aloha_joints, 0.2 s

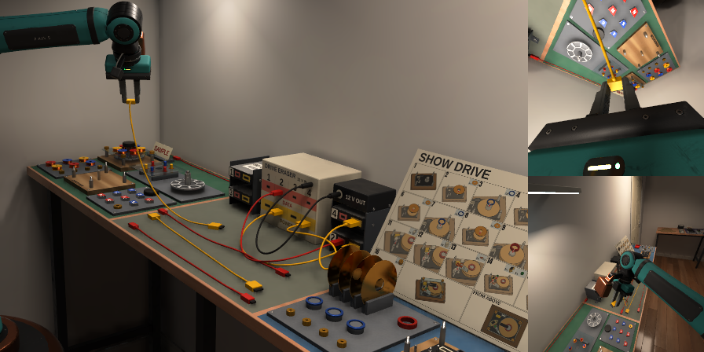R joints 49 -14 97 28 97 -89, 425 -263 291, 34 31 -89, -68 73 0, 22. Camera -761 -1619 576, 77 58 -27, 61 -79 3
[0.858, -0.242, 1.690, 0.482, 1.693, -1.550, 0.20]

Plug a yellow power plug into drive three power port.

[0.899, -0.220, 1.733, 0.474, 1.567, -1.446, 0.00]
